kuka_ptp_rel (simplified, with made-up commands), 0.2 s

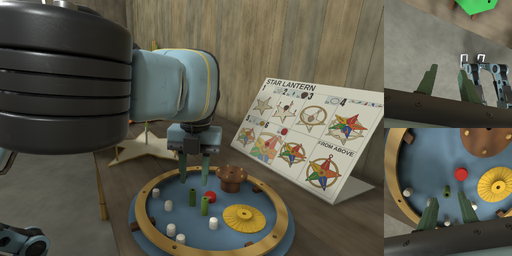R joints 108 98 -85 126 87 -84 -4, 341 -469 71, 0 -1 -100, 53 -85 1, 37. L joints 130 79 -89 136 -81 96 -135, 350 335 154, -1 0 -100, -21 -98 0, 40. Torso joints 362. Base. Camera -8 -780 338, 70 65 -30, 68 -73 3

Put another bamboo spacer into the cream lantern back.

R: PTP_REL {A1 -1.30, A2 -0.40, A3 -1.01, A4 -0.11, A5 -1.29, A6 1.92, A7 0.44}
